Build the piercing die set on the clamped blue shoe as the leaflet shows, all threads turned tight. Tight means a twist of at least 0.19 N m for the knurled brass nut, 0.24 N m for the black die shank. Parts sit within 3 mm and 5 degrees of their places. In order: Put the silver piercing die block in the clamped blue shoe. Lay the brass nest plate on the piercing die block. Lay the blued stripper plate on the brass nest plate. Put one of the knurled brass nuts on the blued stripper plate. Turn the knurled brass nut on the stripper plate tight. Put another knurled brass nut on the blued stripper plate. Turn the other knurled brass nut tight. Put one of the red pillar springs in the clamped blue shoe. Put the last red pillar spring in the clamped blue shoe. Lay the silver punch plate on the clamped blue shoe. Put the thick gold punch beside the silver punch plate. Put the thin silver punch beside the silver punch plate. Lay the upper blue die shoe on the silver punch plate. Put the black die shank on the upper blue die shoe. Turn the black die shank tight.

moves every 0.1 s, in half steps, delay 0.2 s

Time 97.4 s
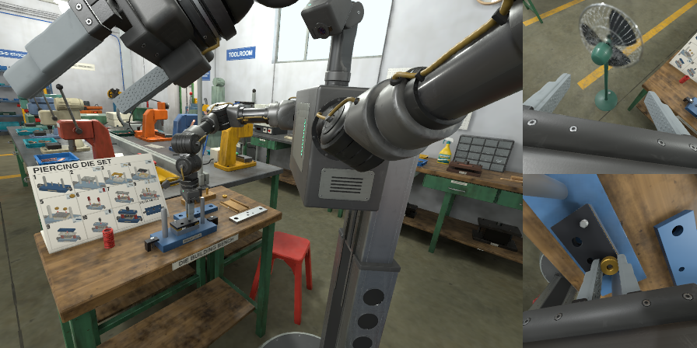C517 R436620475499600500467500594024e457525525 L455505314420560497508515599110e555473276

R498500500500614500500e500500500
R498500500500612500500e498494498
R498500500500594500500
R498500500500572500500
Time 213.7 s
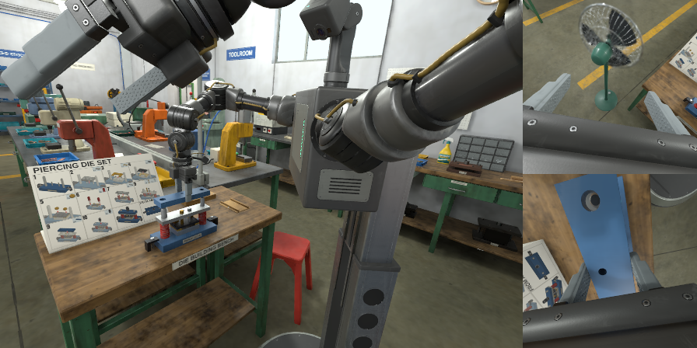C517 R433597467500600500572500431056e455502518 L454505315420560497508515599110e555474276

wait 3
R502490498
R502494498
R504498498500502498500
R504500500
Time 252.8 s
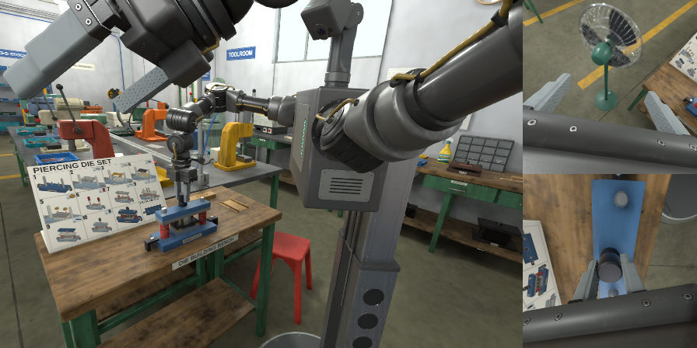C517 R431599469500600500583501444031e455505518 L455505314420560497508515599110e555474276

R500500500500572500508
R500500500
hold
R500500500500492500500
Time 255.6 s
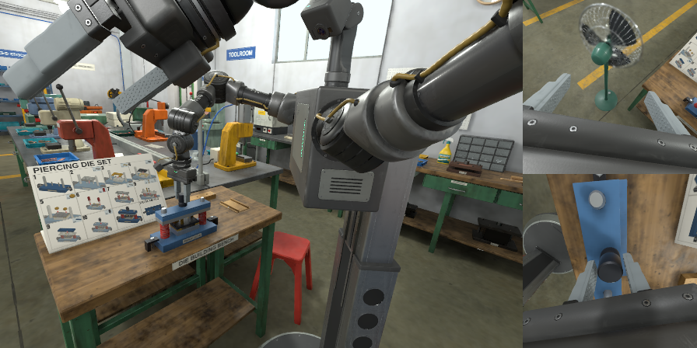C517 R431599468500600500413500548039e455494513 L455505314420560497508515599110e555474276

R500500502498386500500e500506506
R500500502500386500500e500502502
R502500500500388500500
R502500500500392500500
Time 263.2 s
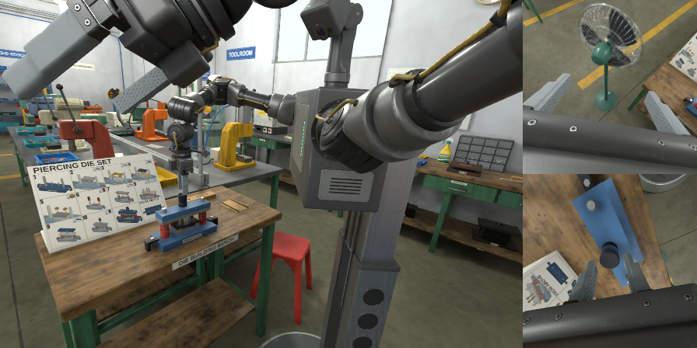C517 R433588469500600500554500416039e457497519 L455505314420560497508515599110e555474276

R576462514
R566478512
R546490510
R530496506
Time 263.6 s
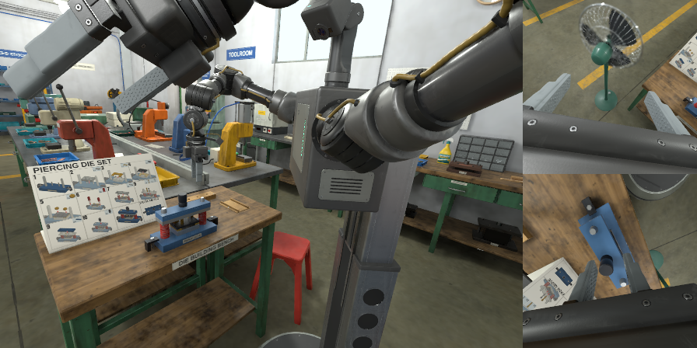C517 R447577472499600500554500416039e462486526 L455505315420560497508515599110e555474276

hold
R504500500
hold
hold
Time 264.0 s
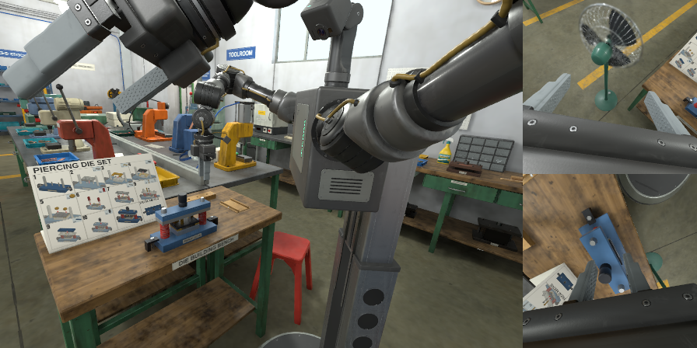C517 R451577472500600500554500416039e463486528 L455505314420560497508515599110e555474276

hold
hold
hold
hold
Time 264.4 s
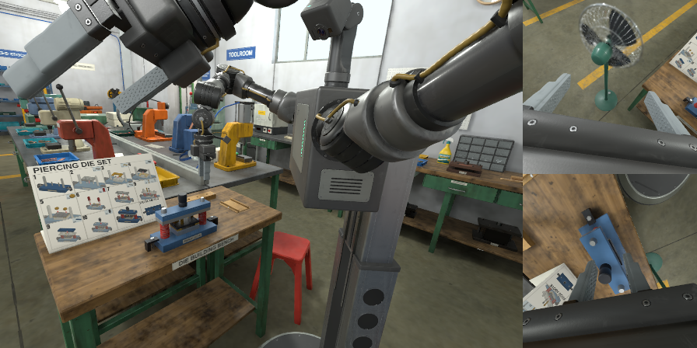C517 R451577472500600500554500416039e463486528 L455505314420560497508515599110e555474276

hold
hold
hold
hold
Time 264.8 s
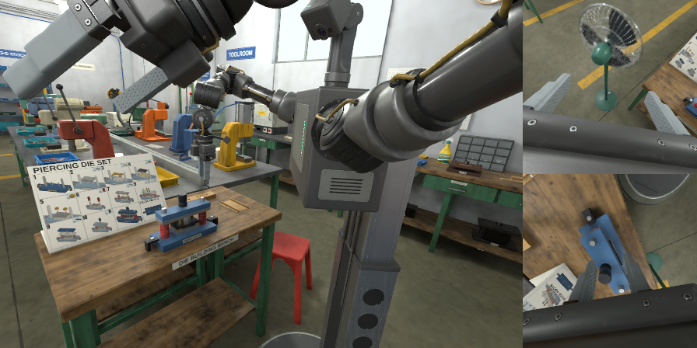C517 R451577472500600500554500416039e463486528 L455505314420560497508515599110e555474276

done
